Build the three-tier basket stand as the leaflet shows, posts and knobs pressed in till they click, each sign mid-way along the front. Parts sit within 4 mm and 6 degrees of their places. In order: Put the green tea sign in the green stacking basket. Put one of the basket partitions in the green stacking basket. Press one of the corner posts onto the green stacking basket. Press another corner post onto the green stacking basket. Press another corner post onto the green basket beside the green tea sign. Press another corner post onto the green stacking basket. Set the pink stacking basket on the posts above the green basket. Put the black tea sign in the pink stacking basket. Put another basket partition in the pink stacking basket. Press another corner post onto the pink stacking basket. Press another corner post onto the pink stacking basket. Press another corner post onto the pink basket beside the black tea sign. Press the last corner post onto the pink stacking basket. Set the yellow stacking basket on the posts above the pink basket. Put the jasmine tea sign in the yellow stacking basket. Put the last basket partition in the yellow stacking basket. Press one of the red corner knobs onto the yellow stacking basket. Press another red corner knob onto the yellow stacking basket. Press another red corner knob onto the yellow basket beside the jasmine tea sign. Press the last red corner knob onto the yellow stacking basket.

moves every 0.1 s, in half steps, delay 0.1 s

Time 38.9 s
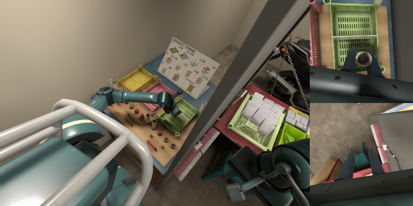C555 R557609264499600500440499580032e571577194 L542687374542587526554500416023e446652365

L530502608500482500500
L528506607500482500500
L529510604502482499500
L530514600502482499500
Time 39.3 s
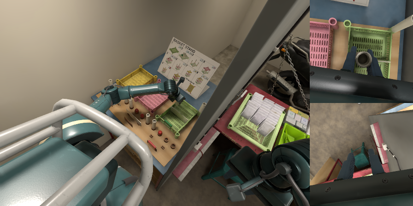C555 R558609264499600500440499580032e571577194 L547688397538587531565500424023e455649365

L529522583502486499500
L523528560502490499500
L515526535
L509514514
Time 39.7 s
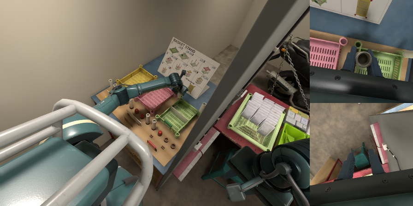C555 R558609264499600500440499580032e571577194 L552692412535587535571500430023e465647362

hold
hold
hold
hold
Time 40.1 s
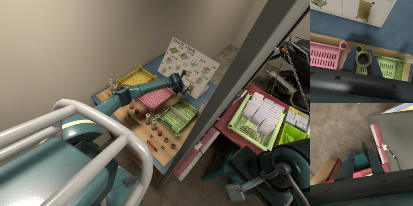C555 R557609264499600500440499580032e571577194 L552694413535587536571500430023e465647362

L510506512
L519510521
L519512521
L511512513
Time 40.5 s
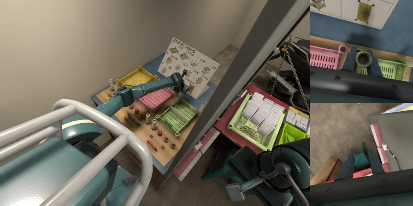C555 R558609264499600500440499580032e571577194 L555695416535587535571500430023e470646360

L504516507
L503522501
L500528500
L500530500
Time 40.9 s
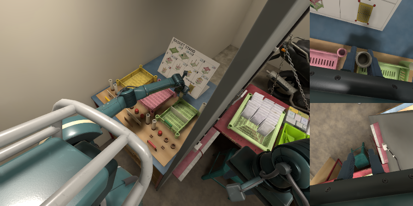C555 R558609264499600500440499580032e571577194 L555700417535587535571500430023e472647359

L500528500499500498500
L500534500
L500536500
L500532500
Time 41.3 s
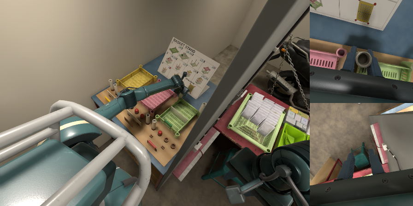C555 R557609264500600501440499580032e571577194 L556700417536586536571500430023e473647359

L498522501
L498514501
L500512500
hold
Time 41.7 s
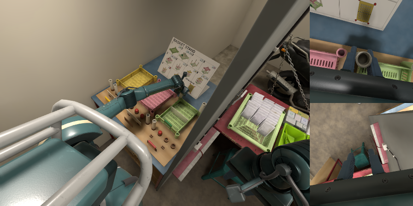C555 R557609264499600500440499580032e571577194 L556700417535586536571500430023e472647359

hold
hold
L501502502500500500500
hold
hold
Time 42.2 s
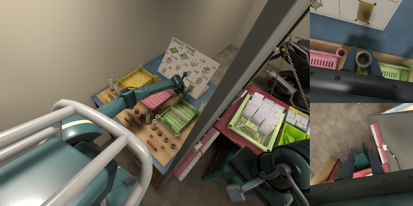C555 R558609264499600500440499580032e571577194 L556700417535586536571501430023e472647359

hold
hold
L500500500500500500500
hold
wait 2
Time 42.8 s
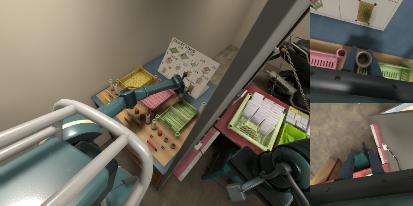C555 R558609264499600500440499580032e571577194 L556700417535586537571501430023e472647359

L500500500499500498521
hold
hold
hold
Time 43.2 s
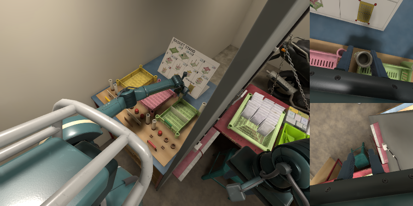C555 R557609264499600500440499580032e571577194 L556700417535586537571501430044e472647359

L500496500
L499476498498500501500
L497450497
L487428485498504501500
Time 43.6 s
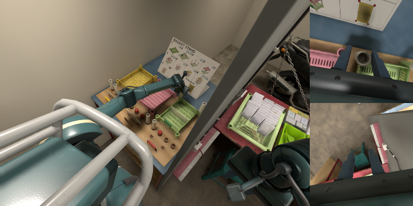C555 R558609264499600500440499580032e571577194 L555695417535587536571500430044e471645360

L471422469499512503500
L451442446498524507500
L437470428497534509500
L432490419497538511500
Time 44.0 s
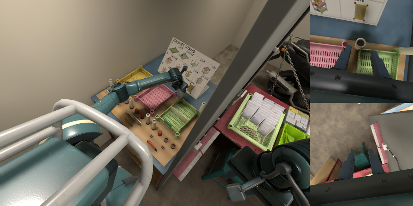C555 R558609264499600500440499580032e571577194 L547683407537588529560502420044e457645366

L433498421497540511500
L435502422497540511500
L435504422495540510500
L435508422495540510500
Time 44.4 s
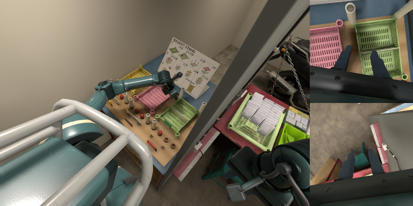C555 R558609264499600500440499580032e571577194 L534683391537591518536504407044e441645369

L438510423497540511500
L438510423497540511500
L438514423495540512500
L438518425495540512500
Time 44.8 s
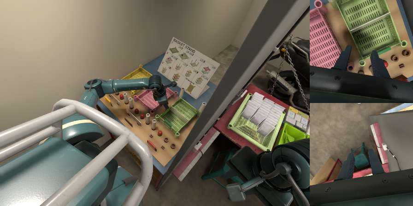C555 R558609264499600500440499580032e571577194 L521684375533594506508503400044e429643369

L440524425497540511500
L446540425497540509500
L454556429497538509500
L473578450496524508500
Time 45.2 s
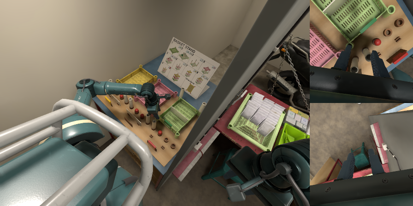C555 R557609264499600500440499580032e571577194 L510692360527596496480501402044e421643368

L491594473497512503500
L501588491
L502570499
L500538500
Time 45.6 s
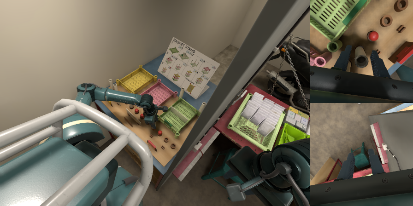C555 R558609264499600500440499580032e571577194 L509709356525597493475499403044e421649365

hold
hold
hold
L501500502500500500460
L501500502500500500460
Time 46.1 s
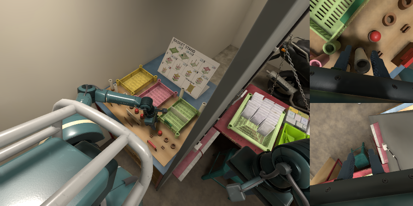C555 R557609264499600500440499580032e571577194 L509711356525597493475500403044e421649365

L500500500500500500460
hold
hold
L500500500
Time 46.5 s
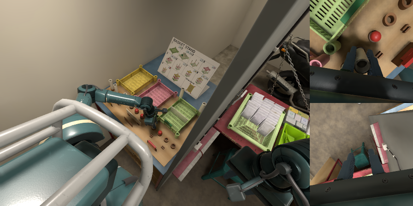C555 R558609264499600500440499580032e571577194 L509711356525597493475500403023e421649365

L500486500
L498458501
L511434494
L534424481
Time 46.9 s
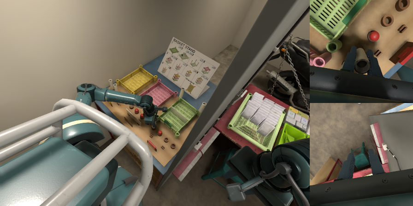C555 R557609264499600500440499580032e571577194 L510703356525597493475500403023e421647366

L559430468501500502500
L578444462
L588464459
L591480456
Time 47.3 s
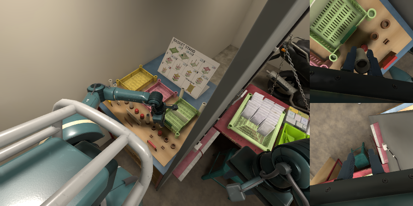C555 R558609264499600500440499580032e571577194 L525692349524597493475499403023e439650367

L579500464
L555522476
L530528488
hold
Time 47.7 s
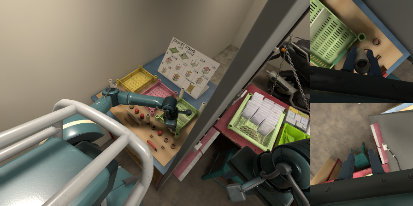C555 R558609264499600500440499580032e571577194 L537694343524597493475500403023e452653364

L502504499
hold
hold
L523498495
L543498490
